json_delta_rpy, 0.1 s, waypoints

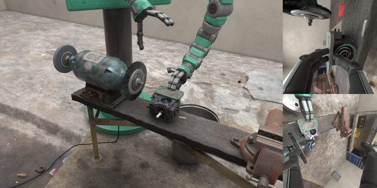R 588 15 769, 65 27 -71, 58 44 69, 126, tips 0 -85 140, 12 84 141, -12 84 140. L 597 101 523, 64 -74 -20, -13 15 -98, 2, tips 0 11 146, 12 -8 146, -12 -8 147. Camera 1404 -304 1059, -81 26 -53, 31 95 0

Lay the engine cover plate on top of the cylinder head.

{"right": {"position": {"x": 0.3, "y": -0.6, "z": 0.0}, "rotation": {"roll": -0.3, "pitch": 0.6, "yaw": 0.0}, "thumb": {"thumb_x": 0.0, "thumb_y": -0.2, "thumb_z": 0.1}, "index": {"index_x": 0.0, "index_y": -0.1, "index_z": 0.1}}, "left": {"position": {"x": 1.1, "y": -2.0, "z": -1.0}, "rotation": {"roll": 0.1, "pitch": 0.2, "yaw": 0.0}, "grip": 0.00, "thumb": {"thumb_x": 0.0, "thumb_y": -22.8, "thumb_z": -12.0}, "index": {"index_x": 0.0, "index_y": 18.2, "index_z": -10.1}, "middle": {"middle_x": 0.0, "middle_y": 20.2, "middle_z": -11.1}}}
